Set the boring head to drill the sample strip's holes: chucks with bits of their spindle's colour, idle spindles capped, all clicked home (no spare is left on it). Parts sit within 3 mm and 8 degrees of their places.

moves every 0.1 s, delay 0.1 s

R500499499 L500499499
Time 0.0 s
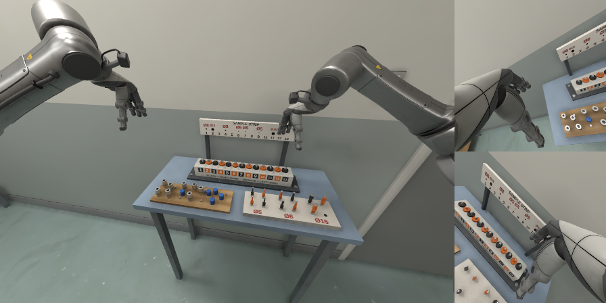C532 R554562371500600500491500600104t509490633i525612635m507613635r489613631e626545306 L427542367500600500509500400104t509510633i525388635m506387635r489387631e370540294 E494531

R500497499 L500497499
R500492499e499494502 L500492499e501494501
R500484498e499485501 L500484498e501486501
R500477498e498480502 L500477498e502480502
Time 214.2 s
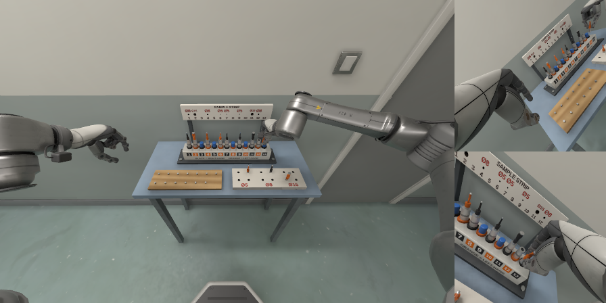C545 R542613387499598522494478597000t517538634i518561635m507549568r489547560e621558309 L410591341507598519467521408018t515473634i517425636m507453580r489456571e350521238 E500543

R496500513505504501500t500511496
R499502505t501510497i502489496
Rt501510497
Rt501510497
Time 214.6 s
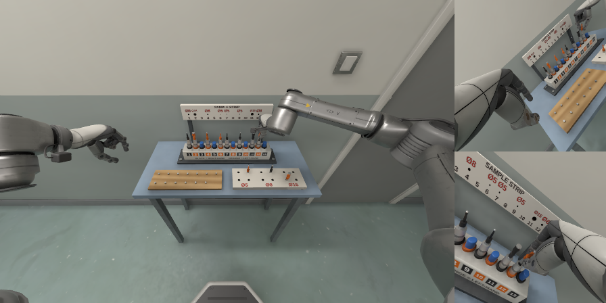C545 R540612395500596527500473596000t517539634i517562636m507549568r489547560e616559313 L410591341507598519467521408018t515473634i517425636m507453580r489456571e350521238 E500543

Rt500510496
Rt500511496
Rt500511496
Rt500511497
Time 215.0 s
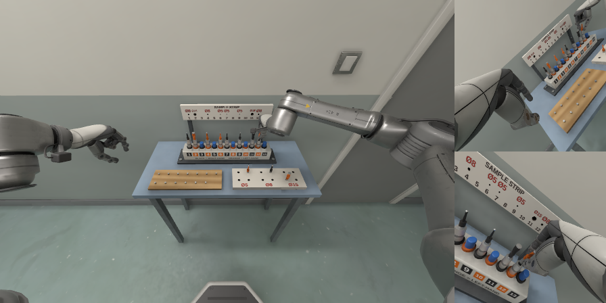C545 R540612395500596528500472596000t517539634i518561635m507549568r489547560e616560313 L409591341507598519467521408018t515473634i517425636m507453580r489456571e350521238 E500543

Rt500511497
Rt500511497
Rt500511497
Rt500511497
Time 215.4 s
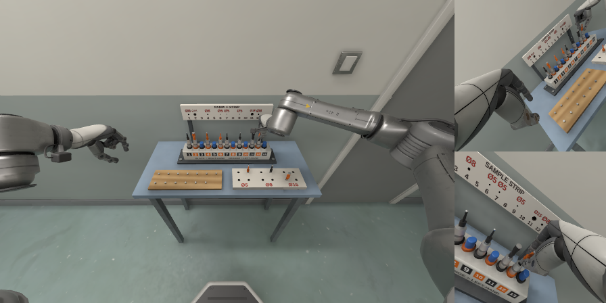C545 R540612395500596528500472596000t517538634i518561635m507549568r489547560e616560313 L409591341507598519467521408018t515473634i517425636m507453580r489456571e350521238 E500543

Rt500511496
R502500499t500511496
R502502499t500511496
R502503499t500511497
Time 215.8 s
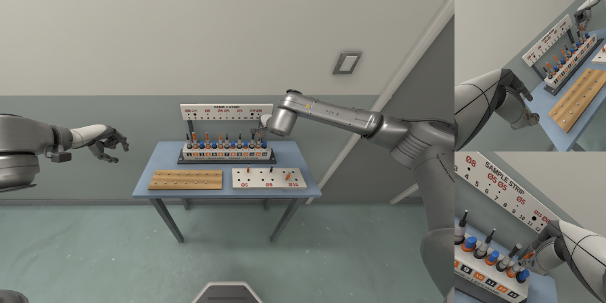C545 R540612395500596528500472596000t517539634i518561635m507549568r489547560e616560313 L410591341507598519467521408018t515473634i517425636m507453580r489456571e350521238 E500543

R502503498t500510497
R501502497t500511497
R501501496t500511497
R501501499496500500500t500511497
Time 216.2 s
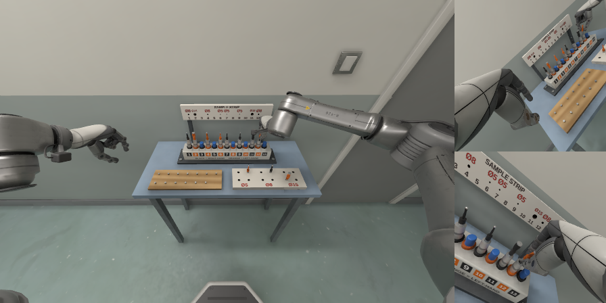C545 R541614394500596528500472596000t517538634i518561635m507549568r489547560e617560312 L409591341507598519467521408018t515473634i517425636m507453580r489456571e350521238 E500543

R501501504489500500500t500511496
R500500506487500500500t501511496
Rt500511496
R501499500498500501500t500511497
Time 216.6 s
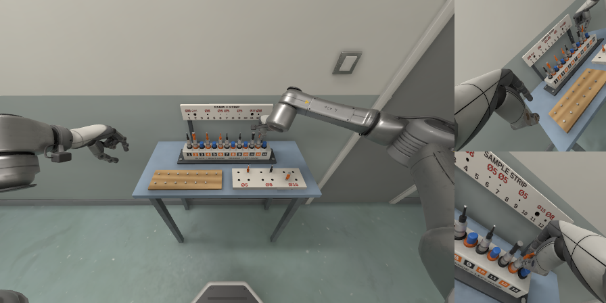C545 R540615395500599516500484599000t517539634i518561635m507549568r489547560e614559314 L409591341507598520467521408018t515473634i517425636m507453580r489456571e350521238 E500543

Rt500511497
Rt500511497
R501501501497500500500t501511496
R500505504490500500500t501511496
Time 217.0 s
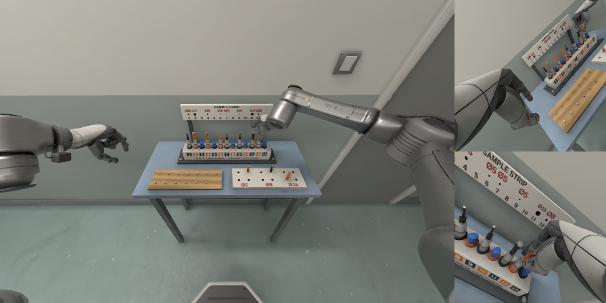C545 R540615396500599514500486599000t517538634i518561635m507549568r489547560e614558315 L409591341507598520467521408018t515473634i517425636m507453580r489456571e350521238 E500543

R500507505489500500500t501511496
R500507502494500500500t500510497
R501506499498500500500t500505499i500495499
R502503498t500501500i500501500
